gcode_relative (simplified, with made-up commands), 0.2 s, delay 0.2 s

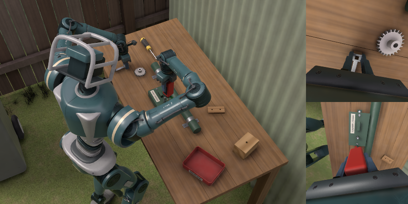R 415 -109 217, 0 0 -100, 100 -7 0, 42. L 495 296 17, 7 -2 -100, -37 -93 0, 24. Base. Camera -491 -907 1678, 43 43 -80, 68 -73 -3

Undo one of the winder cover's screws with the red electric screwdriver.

T1 G91 G1 X-0.2 Y0.3 Z-6.0 A0.0 B0.0 C0.0 S31.8
T2 G91 G1 X0.0 Y0.0 Z0.0 A0.0 B0.0 C0.0 S0.0
